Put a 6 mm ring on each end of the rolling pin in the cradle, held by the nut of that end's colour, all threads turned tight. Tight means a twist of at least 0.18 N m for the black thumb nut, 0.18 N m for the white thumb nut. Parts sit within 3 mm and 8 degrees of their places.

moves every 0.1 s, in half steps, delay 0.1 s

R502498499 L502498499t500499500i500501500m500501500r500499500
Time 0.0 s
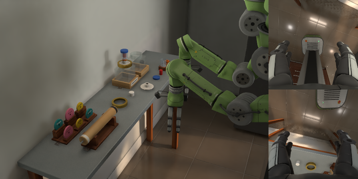C529 R558699607500600500484500401126t518426647i518574647m482574647r482426647e624662575 L541699540500600500516500599126t518574647i518426647m482426647r482574647e596652489

R496498495t500506500i500494500m500494500r500506500 L494498495500486500500t500494500i500506500m500506500r500494500
R488496487t500512500i500489500m500489500r500511500 L485496492500466500500t500488500i500512500m500512500r500488500
R474494474t500511500i500489500m500489500r500511500e485492505 L473492485500440500500t500489500i500511500m500511500r500489500
R460490464t500509499i500490499m500490499r500510499e477484507 L458490479500414500500t500491500i500511500m500511500r500489500
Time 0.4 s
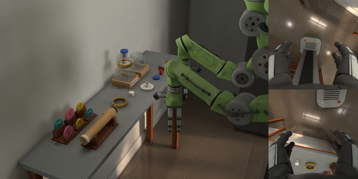C529 R555698604500600500484500401110t518437647i518563647m482563647r482437647e622661576 L537698539500600500490500600110t518563647i518437647m482437647r482563647e594652490

R449488455t500506500i500489500m500489500r500511500e471480507 L451488477501400502500t500494500i500511500m500511500r500489500
R443488450t500505500i500489500m500489500r500511500e464480506 L449488476501396502500t500495500i500511500m500511500r500489500
R443488450t500505500i500488500m500488500r500512500e459480504 L451488475500398500500t500495500i500511500m500511500r500489500
R443486448t500507500i500489500m500489500r500511500e457478502 L451488477500398500500t500493500i500511500m500511500r500489500
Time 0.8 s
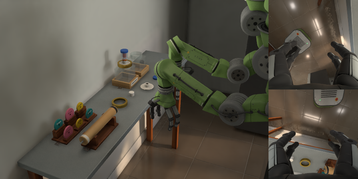C529 R543696594501600500484500401089t518445647i518550647m482550647r482450647e614657577 L526696534500600500423500564089t518555647i518450647m482450647r482550647e587654492

R443484448t500508500i500490500m500490500r500510500e454480499 L452488479500398500500t500492500i500509500m500509500r500491500
R443486450t500508500i500495500m500495500r500505500e451486498 L451486477500398500500t500492500i500505500m500505500r500495500e464496506
R443486450t500509500i500497500m500497500r500503500e450484494 L451486475500396500500t500491500i500503500m500503500r500497500e464488504
R443486448t500498500i500497500m500497500r500503500e448484493 L451488477498396501500t500501500i500505500m500505500r500495500e462490505
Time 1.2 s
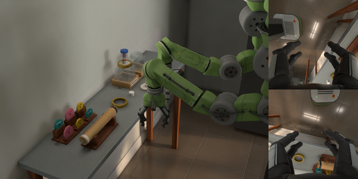C529 R530693583501600500484501401071t518455647i518542647m482542647r482458647e603652577 L515693529501600501400501491071t518545647i518458647m482458647r482542647e579653493

R443486448t500505500i500486498m500486498r500514498e445486489 L451488477498398501500t500492499i500519497m500519497r500481497e462490505
R442486451t500503500i500499500m500499500r500501500 L451488477501398502500t500499500i500500499m500500499r500500499e463488503
R444486452i500503500m500503500r500497500e467494493 L449488477501396502500t500496500i500495500m500495500r500505500e461488501
R449488455t500502500 L451488477500396500500
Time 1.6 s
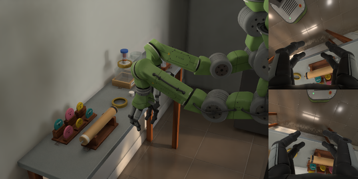C529 R517691573500600500484500401063t518458647i518537647m482537647r482463646e591649574 L503691524500600500436501423062t518542647i518464646m482464646r482536646e571651494

R458488463 L458488479498410501500
R472492475 L471490486501434502500e475490501
R486496488 L483494491501460502500
L497496497501484502500
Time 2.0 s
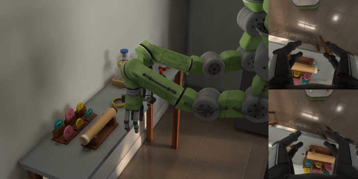C529 R509690567501600500484500401065t518459647i518540646m482540646r482460646e584647572 L495690521500600500483500401065t518540647i518460646m482460646r482540646e565649494

R504496499 L504498499
hold
hold
hold
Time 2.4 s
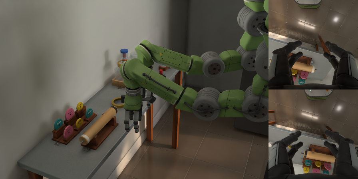C529 R510689566500600500484500401065t518459647i518540646m482540646r482460646e584647572 L496689521500600500485500401065t518540647i518460646m482460646r482540646e565649494

hold
B505503497
B513507492
B522512486
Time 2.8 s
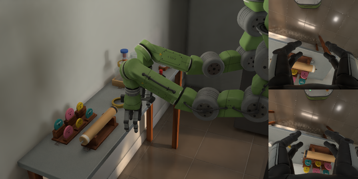C529 R508689567500600500483500401065t518459647i518540646m482540646r482460646e582647571 L494689522499600500483500401065t518540647i518460646m482460646r482540646e562649494

B529516481
B536520477
B542523473
B547526470
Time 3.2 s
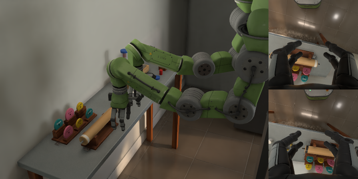C529 R496689570500600500478500403065t518459647i518540646m482540646r482460646e573647570 L480689525500600500478500403065t518540647i518460646m482460646r482540646e549649494

L502498499 B550527468
B552528467
B552528466
B551527467
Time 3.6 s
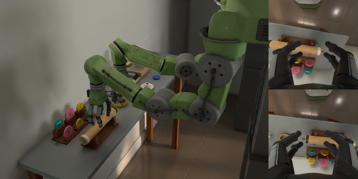C529 R475689576500600500467500406065t518459647i518540646m482540646r482460646e550647568 L453689533500600501467500406065t518540647i518460646m482460646r482540646e517649495

B549526469
B545524472
B539521475
B533518479
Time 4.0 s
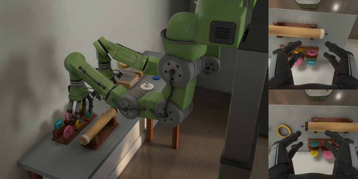C529 R459690583500600500459500409065t518459647i518540646m482540646r482460646e533647568 L433690542500600501459501409065t518540647i518460646m482460646r482540646e494649498

B525514483
B517509488
B508505494
hold
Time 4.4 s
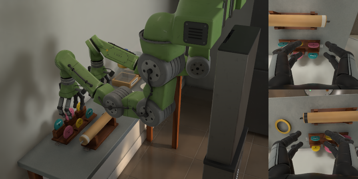C529 R453689586500600500455500410065t518459647i518540646m482540646r482460646e527647569 L426690547500600501455501411065t518540647i518460646m482460646r482540646e485649500

hold
hold
hold
R496502501
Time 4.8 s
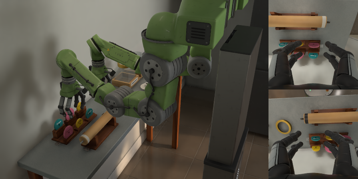C529 R454689586500600500455500410065t518459647i518540646m482540646r482460646e526647569 L427689547500600501455500411065t518540647i518460646m482460646r482540646e485649500

hold
hold
hold
hold
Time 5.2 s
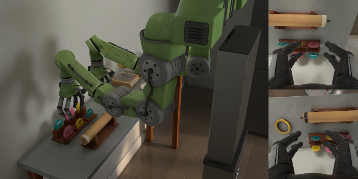C529 R453690586500600500455500410065t518459647i518540646m482540646r482460646e526647569 L426690547500600500455500411065t518540647i518460646m482460646r482540646e484649501

R502500499 L502498499
R487512504 L487508506
R469526507 L470518513
R449544511500498500500 L451530523
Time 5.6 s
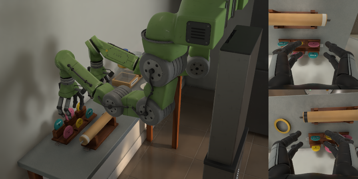C529 R451691587500600500455500410065t518459647i518540646m482540646r482460646e525647569 L424691548500600500455500411065t518540647i518460646m482460646r482540646e483649501

R441558513 L438540529
R453566512 L436546529501498502500
R473568506501500504500 L443548525
R492568500 L467550514
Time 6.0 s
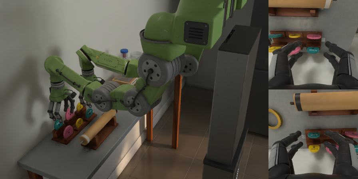C529 R440705590502600500456500410065t518459647i518540646m482540646r482460646e515649572 L411700554501600499456500410065t518540647i518460646m482460646r482540646e474647507

R501566498 L487552506
R506558498 L498548501
R504546499 L502542499
R502534499 L502530499
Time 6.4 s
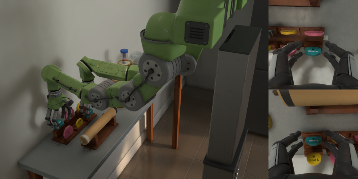C529 R439720590500600500456500410065t518459647i518540646m482540646r482460646e515655572 L407713556500600500456500410065t518540647i518460646m482460646r482540646e470648510

R502522499 L502520499
R502510499
hold
L504498499
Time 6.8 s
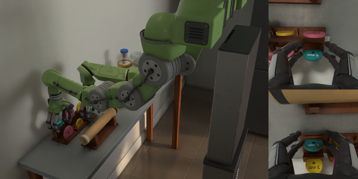C529 R439723590500600500456500410065t518459647i518540646m482540646r482460646e515656571 L407715556500600500456500410065t518540647i518460646m482460646r482540646e470649509

hold
hold
hold
R502498499 L504498499m500498500
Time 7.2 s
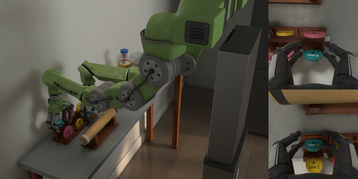C529 R439723590500600500456500410065t518459647i518540646m482540646r482460646e515656571 L407715556500600500456500410065t518540647i518460646m482460646r482540646e470649509

L506496498
hold
hold
hold
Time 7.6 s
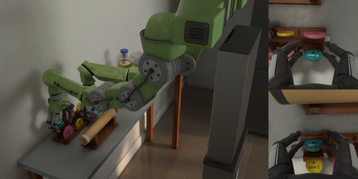C529 R439723590500600500456500410065t518459647i518540646m482540646r482460646e515656571 L407715556500600500456500410065t518540647i518460646m482460646r482540646e470649509

hold
R504498499t500503500i500497500m500497500r500503500 Lt500497499i500503500m500502500r500497500
R504496499t500508500i500492500m500492500r500508500 L505498496t500492500i500508500m500508500r500492500
Rt500512500i500488500m500488500r500512500 Lt500488500i500512500m500512500r500488500
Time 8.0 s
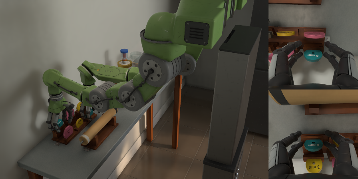C529 R439723590500600500456500410059t518463647i518537646m482537646r482463646e515656571 L408715556500600500456500410058t518537646i518463646m482462646r482537646e470649509

Rt500503500i500496500m500496500r500504500 L504496499t500498500i500504500m500504500r500496500
R504490499t500508498i500487497m500485497r500515497 L502488499t500492498i500513497m500514497r500486497
R502476499t500516494i500475491m500471491r500529491 L502476499t500484495i500525492m500528492r500472492
R502454499t500523492i500467487m500462486r500538486 L502456499t500476492i500533487m500538486r500462486
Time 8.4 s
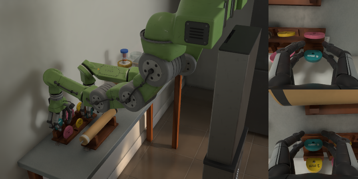C529 R440720590500600500456500410029t518476645i518521643m482534646r482467646e515656571 L408713556500600500456500410029t518524645i518479644m482466646r482533646e471649509

R502434499500498500500t500515494i500478491m500463487r500536487 L503440497t500484494i500523491r500464487
R507422502500494500500t500502500i500497500m500469490r500530491 L507432489500510500500t500498499i500503499m500531490r500470490
R512422507500486500500t500484507i500524510m500492500r500507501 L510436476499522498500t500516507i500475511m500508501r500494501
R525442515499466498500i500525510m500491500 L516460456498542499500i500475510m500509500r500492501
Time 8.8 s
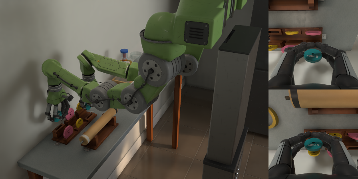C529 R441705591499600500461500408008t518484643i518508640m482534646r482467647e516652572 L409700553499600501449500414008t518516642i518491640m482466647r482533646e471647508

R540466528499444498500m500490500r500510500 L524484434498562499500t500511504m500511500r500491500
R551486537499426498500m500488499r500512499 L529502421498576499500m500512499r500488499
R559496543502416499500m500487498r500513498 L531508416500584500500m500513498r500487498
R561502544502414499500m500485498r500514498 L533510413499584498500m500515497r500486498
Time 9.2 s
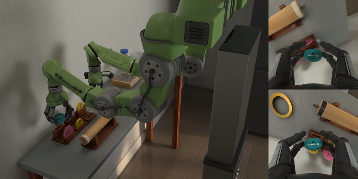C529 R451701598499600500512500401037t518473647i518527646m482534648r482466648e524651574 L414698538499600501412500452037t518527646i518473647m482466648r482534648e479652497

R561502543499414498500m500484497r500516497 L533512413498584499500m500516497r500485497
R559504539499416498500m500483497r500517497 L534514417498582499500m500517496r500483497
R560510534502418499500m500482496r500518496 L537520422498578499500m500518496r500482496
R563524517502428499500m500481496r500519496 L545532434498568499500m500519495r500481496
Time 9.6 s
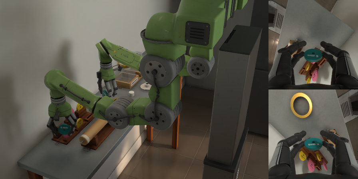C529 R464702607499600500569500428038t518473647i518527646m482534648r482466648e534650574 L421702520500600501401500511038t518527646i518473647m482467648r482534648e490654487

R564536498502440499500m500479495r500520495 L552542449498556501500m500520495r500480495
R555546488502458499500m500478495r500521495 L546548465498540501500m500521494r500478494e549514475
R540550486500474500500m500477494r500522494 L534550480498524499500m500522494r500477494
R521542492499486498500m500476494r500523494 L518542490499512498500m500523493r500476494
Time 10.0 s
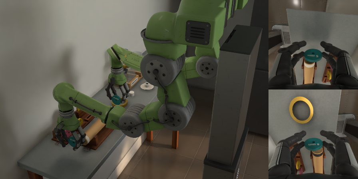C529 R475711605499600500589501455038t518473647i518527646m482534648r482467648e544654570 L430711512500600500409500542038t518527646i518473647m482467648r482533648e500658481

R508530498m500475493r500524493 L505528496m500525493r500476493
R500514500m500474492r500525493 L500512500m500526493r500475493
Rm500472492r500526492 L502502499m500527492r500473492
Rm500471491r500527492 Lm500528492
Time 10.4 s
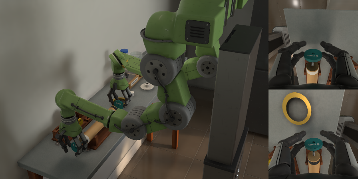C529 R476716605500600500590499457038t518473647i518527646m482533648r482467647e545656570 L431716512501600500410501544038t518527646i518473647m482467647r482533647e501659480

Rm500470491r500528491 Lm500529491r500472491
Rm500469490r500529491 Lm500530491r500471491
Rr500530490 Lm500531490r500470490
Rm500467489r500531490 Lm500532489r500469490
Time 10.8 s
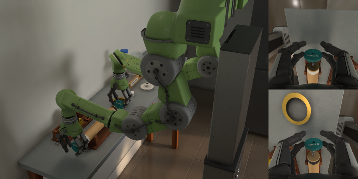C529 R476715605500600500590500457038t518473647i518527646m482533648r482467647e545656570 L431715511500600500410500544038t518527646i518473647m482467647r482533647e501660480

R496498493m500466488r500532489 L502500506m500533489r500468489
R492496479 L506500515m500534488r500467489
R490496474501500502500m500465487r500533488 L512500519501500502500m500535488r500466488
R491498478m500464486r500534488 L512498519m500536487r500465488
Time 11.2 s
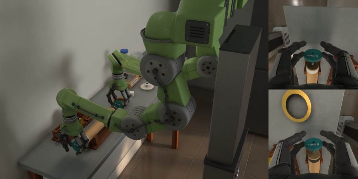C529 R474715602500600500590500457038t518473647i518527646m482533647r482467647e544656569 L432716514500600500410500544038t518527646i518473647m482467647r482533647e502660481

R494498481m500463486r500535487 L511498516m500537486r500464487
R496498487m500462485r500536487 L507498510m500538486
R498498492r500537486 L504500507m500539485r500463486
R498498494m500461484r500538485 L504498505r500462485
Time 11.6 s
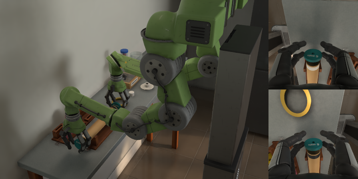C529 R473715599500600500590500457038t518473647i518527646m482533647r482467647e544656569 L433716517500600500410500544038t518527646i518473647m482467647r482533647e502660481

Rm500460484r500539485 L503498503m500540484r500461485
R501500496r500540484 L502500501m500541484r500460484
Rm500459483 L502500501m500542483
R499500496m500458483r500541484 L503498503r500459483
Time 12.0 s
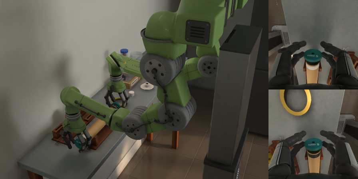C529 R472715598500600500590500457038t518473647i518527646m482533647r482467647e544656568 L434716518500600500410500544038t518527646i518473647m482467647r482532647e502660482

R499498496r500542483 Lr500458483
hold
hold
R498498492 L506498507
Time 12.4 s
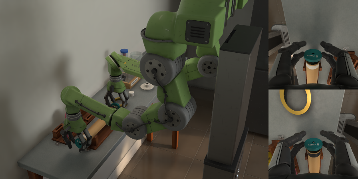C529 R472715598500600500590500457038t518473647i518527646m482533647r482467647e544656568 L434716518500600500410500544038t518527646i518473647m482467647r482532647e502660482

R495498485 L510498514
R495500483 L511500516
R496500487 L508500512
R498498492 L504498507
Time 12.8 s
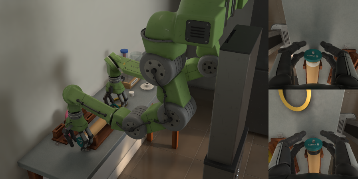C529 R471715595500600500590500457038t518473647i518527646m482533647r482467647e543656568 L436716521500600500410500544038t518527646i518473647m482467647r482532647e502660482

hold
hold
hold
Rt500493500i500507500m500464486r500536486 Lt500507500i500493500m500536486r500465486
Rt500487500i500513500m500470488r500530488 Lt500513500i500487500m500530489r500470489
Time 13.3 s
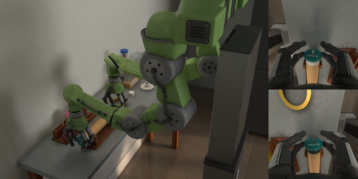C529 R471715595500600500590500457041t518472647i518528646m482533647r482467647e543656568 L436716522500600500410500544041t518528646i518472647m482467647r482532647e502660483

R501498498t500484500i500516500m500475491r500525491 Lt500516500i500484500m500525491r500476491
Rm500477492r500523492 Lm500523491r500478492
Rt500495500m500478493r500520493 L502498499t500505500i500494500m500522492r500480493
R501498498m500480494r500519494 Lm500520494r500482494
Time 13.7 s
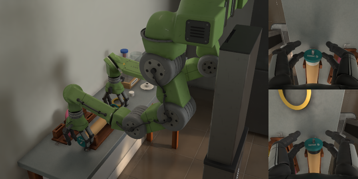C529 R471715595500600500590500457070t518457647i518543646m482534646r482467646e543656568 L436716522500600500410500544070t518543646i518457647m482466646r482533646e502660483

Rm500482494r500517495 Lm500518495r500484495
Rm500484495r500515496 Lm500516496r500485496
Rm500486496r500513497 Lm500514497r500487498
Rm500488497r500511498 Lm500512497r500489498
Rm500489498r500509498 Lm500510498r500491499
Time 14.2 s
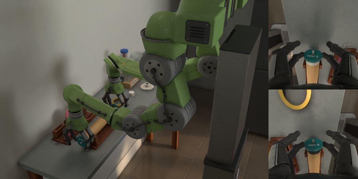C529 R470715594500600500590500457072t518456647i518544646m482534645r482466645e543656568 L436716522500600500410500544071t518544646i518456647m482466645r482534645e502660482

Rm500491498r500507499 Lm500509498r500493499
Rm500493499r500505499 Lm500507499r500494500
Rm500495499r500504500 Lm500505499r500496500
Rm500497500r500502500 Lm500503500r500498500
Rm500499500r500501501 Lm500501500r500499500
Rm500500501r500499501 Lm500500501r500501501
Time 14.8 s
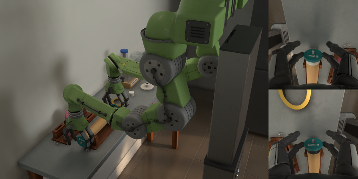C529 R471715594500600500590500457072t518456647i518544646m482535646r482465646e543656568 L436716522500600500410500544071t518544646i518456647m482465646r482535646e502660483

Rm500502501r500498501 Lm500498501r500503501
Rm500503501r500496500 Lm500497501r500504501
Rm500505500r500494500 Lm500495500r500506500
Rm500506500r500493500 Lm500494500r500506500
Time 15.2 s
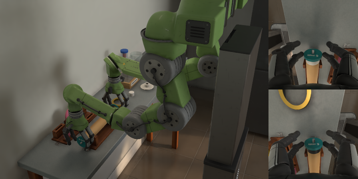C529 R470715594499600500590501457072t518456647i518544646m482537647r482462647e543656568 L436716522500600500410500544071t518544646i518456647m482463647r482538647e502660483

Rm500506500 Lm500494500
Lr500503500
hold
hold
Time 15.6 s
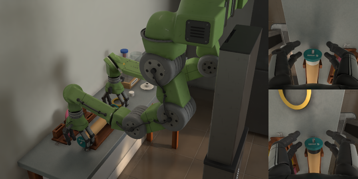C529 R470715594500600500590500457072t518456647i518544646m482543647r482456647e543656568 L436716522500600500410500544071t518544646i518456647m482457647r482543647e502660483

hold
hold
hold
hold
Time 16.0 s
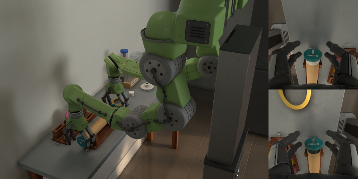C529 R470715594500600500590500457072t518456647i518544646m482544647r482456647e543656568 L436716522500600500410500544071t518544646i518456647m482456647r482544647e502660483

hold
hold
hold
R502488499 L502490499
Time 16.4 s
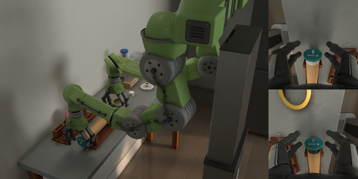C529 R470715594500600500590500457072t518456647i518544646m482544647r482456647e543656568 L436716522500600500410500544071t518544646i518456647m482456647r482544647e502660483

R502470499 L501474498
R505448503500510500500 L501450496500494500500
R507424508501526502500 L503428495502480501500
R519420523499546504500 L509424502507460502500
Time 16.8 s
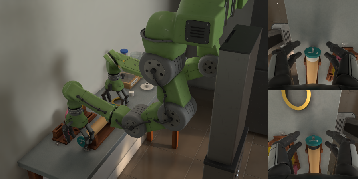C529 R471709595499600500589501454072t518456647i518544646m482544647r482456647e543654568 L435710521500600500409500542071t518544646i518456647m482456647r482544647e502658483

R540440549497568505500 L520436517509436502500
R557464573496580507500e530486510 L535458533511422503500
R568480590496584507500 L546478549511418503500
R575490597496584507500 L554488557511416503500
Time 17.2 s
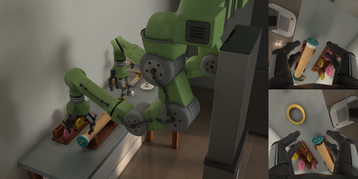C529 R480696607493600500552503415072t518456647i518544646m482544647r482456647e550651569 L441696526495600507400495491072t518544646i518456647m482456647r482544647e506658482

R575494599498584507500 L554490557511414503500
R575492599497584505500 L554492557513416502500
R575492599497584505500 L553492557513416502500
R567492586499574504500 L546492549511426503500
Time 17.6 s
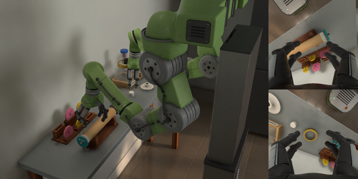C529 R496694629488599502491501400072t518456647i518544646m482544647r482456647e554653573 L452694539486599509426496433072t518544646i518456647m482456647r482544647e510664483

R553494566499558504500 L536494535509444502500
R533496540501536502500 L523496520506466500500
R515498516 L511498507504486501500
hold
